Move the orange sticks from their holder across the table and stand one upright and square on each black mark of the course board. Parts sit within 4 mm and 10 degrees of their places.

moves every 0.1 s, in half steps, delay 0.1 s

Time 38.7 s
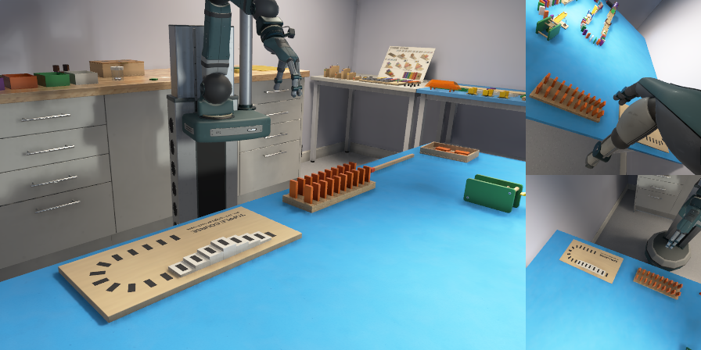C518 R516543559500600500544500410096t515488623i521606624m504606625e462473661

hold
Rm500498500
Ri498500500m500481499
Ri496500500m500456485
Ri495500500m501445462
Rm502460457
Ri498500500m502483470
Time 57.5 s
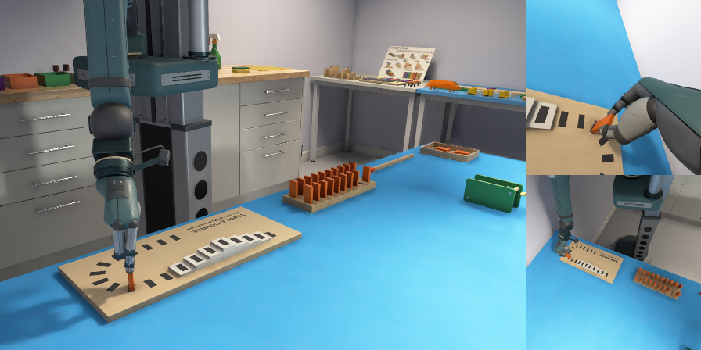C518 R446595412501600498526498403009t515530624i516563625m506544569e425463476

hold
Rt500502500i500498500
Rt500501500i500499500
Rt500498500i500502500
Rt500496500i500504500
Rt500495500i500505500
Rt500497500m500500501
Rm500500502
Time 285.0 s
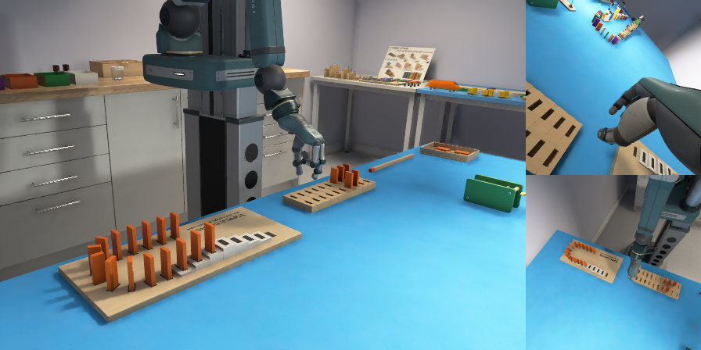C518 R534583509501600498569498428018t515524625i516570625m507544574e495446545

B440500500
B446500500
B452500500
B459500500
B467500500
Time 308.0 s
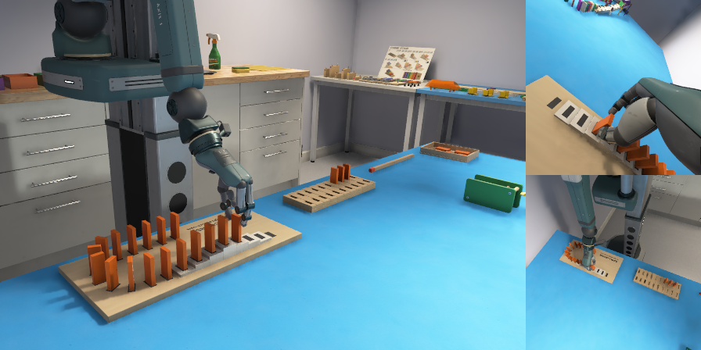C518 R488590449505600501569497428016t515525624i516569625m506544570e445454483

R500478500m500500502
R496468505m500500502
R491468512m500500502
R485478525502502499500m500500502
R478490537503504498500m500500502
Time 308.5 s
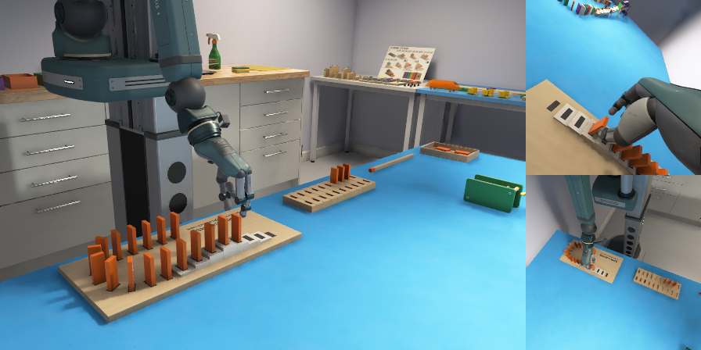C518 R487584450505600501569497428016t515525624i516569626m506544573e442448486

R470496548505504497500
R466500557505504497500
R468500556505502497500
R474500546503502498500
R482500529
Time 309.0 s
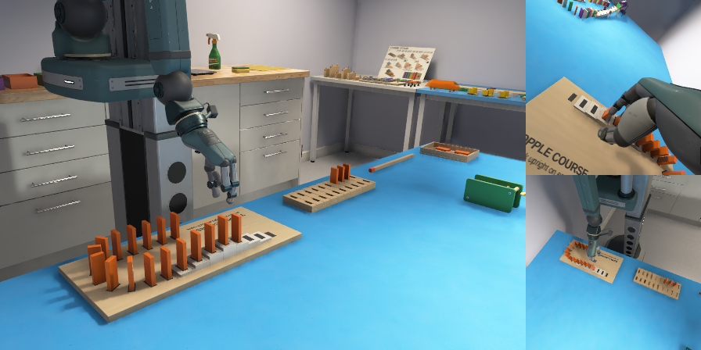C518 R479583463508600505567498426016t515525624i516569626m506544574e442445489

R492502514
R499502505500500500500
R501500502
hold
B498500500
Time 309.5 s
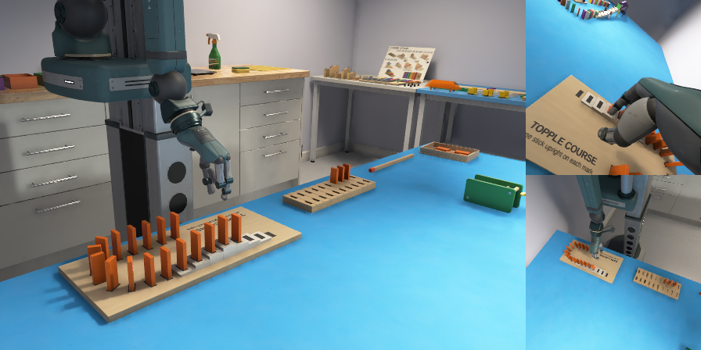C518 R477584466509599506567498425016t515525624i516569626m506544574e442445490

B492500500
B482500501
B472500501
B462500502
B454500503
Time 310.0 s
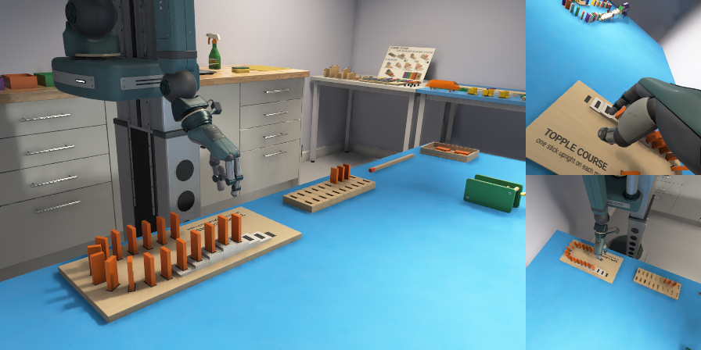C518 R485584474509599506567498426016t515525624i516569626m506544574e450445498

B447500503
B441500503
B436500504
B432500504
B430500504
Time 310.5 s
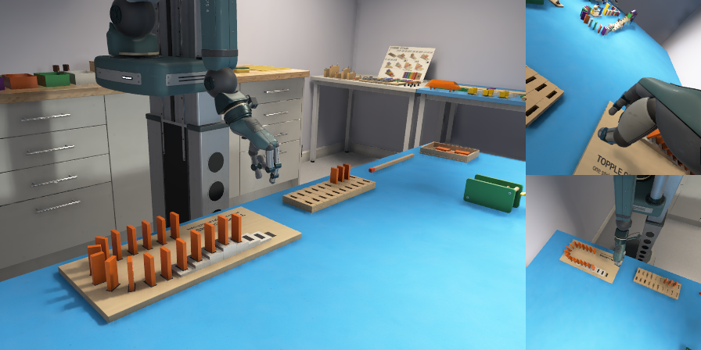C518 R510584501509599506568498426016t515525624i516569626m506544574e472445521

B429500504
B430499504
B432500504
B435500502
B439500502
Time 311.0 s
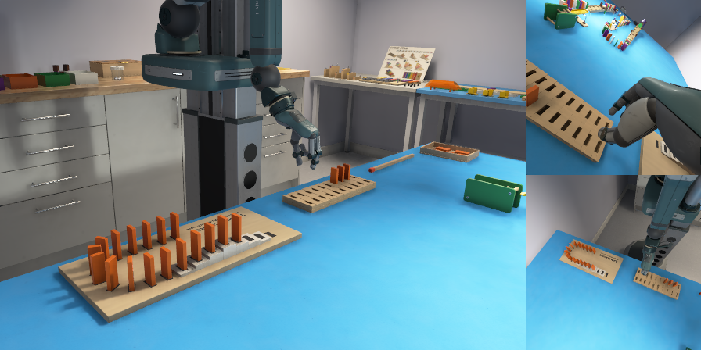C518 R533584526509599506569498427016t515525624i516569626m506544574e497445549

B445500503
B452500503
B460500503
B469500502
B479500501
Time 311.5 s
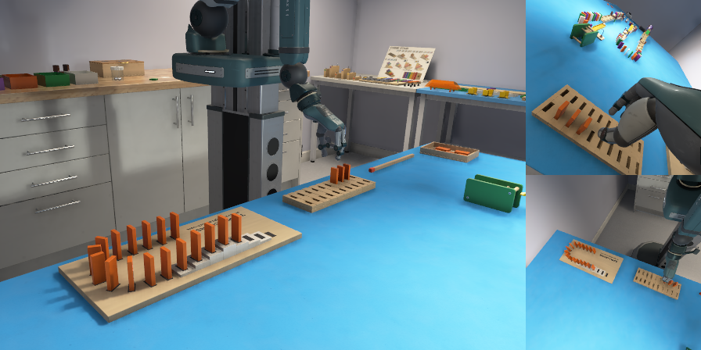C518 R550584546509599506569498428016t515525624i516569626m506544574e513445567

B489500500
hold
hold
hold
hold
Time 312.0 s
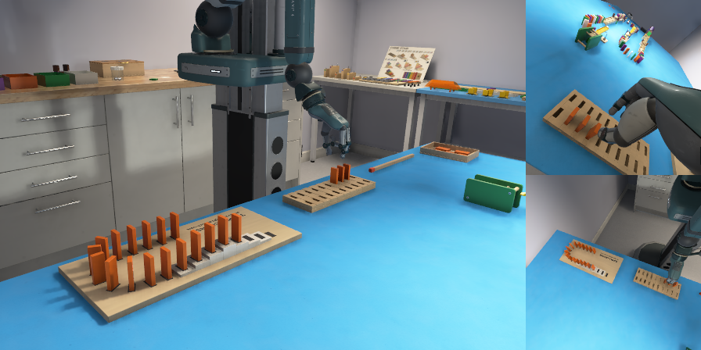C518 R551584547509599506569498428016t515525624i516569626m506544574e515445569

R500518500
R499534498
R499540498500502500500
R500536500
R500532500
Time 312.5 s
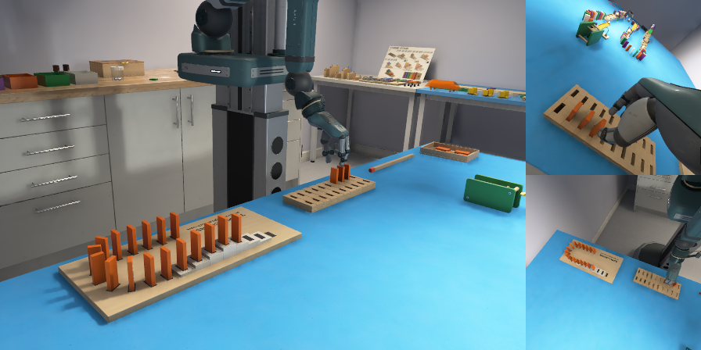C518 R551591547509599506569498427016t515525624i516569626m506544574e519452566

R498528501500500500500
R500520500
R500510500
R500504500
hold
